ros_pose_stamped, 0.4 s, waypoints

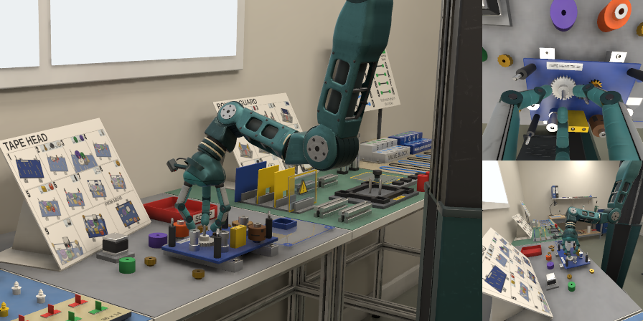R 405 -170 928, 1 -1 -100, -85 -52 0, 39, tips 0 -29 152, 24 14 152, -24 14 152. Base. Camera 201 1552 1401, 7 -98 -19, -100 -8 3
pose: {position: {x: 0.4049, y: -0.1702, z: 0.9279}, orientation: {x: 0.873, y: -0.488, z: 0.004, w: 0.001}}
gripper: {position: 0.0393}
thumb: {thumb_x: 0.0000, thumb_y: -0.0286, thumb_z: 0.1524}
index: {index_x: 0.0240, index_y: 0.0139, index_z: 0.1522}
middle: {middle_x: -0.0239, middle_y: 0.0138, middle_z: 0.1520}
base: {forward: 0.0000, left: 0.0000, turn_left: 0.000}

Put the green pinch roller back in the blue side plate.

pose: {position: {x: 0.4551, y: -0.1270, z: 0.9728}, orientation: {x: 0.871, y: -0.492, z: -0.001, w: 0.001}}
gripper: {position: 0.0424}
thumb: {thumb_x: 0.0000, thumb_y: -0.0297, thumb_z: 0.1523}
index: {index_x: 0.0257, index_y: 0.0148, index_z: 0.1522}
middle: {middle_x: -0.0252, middle_y: 0.0151, middle_z: 0.1520}
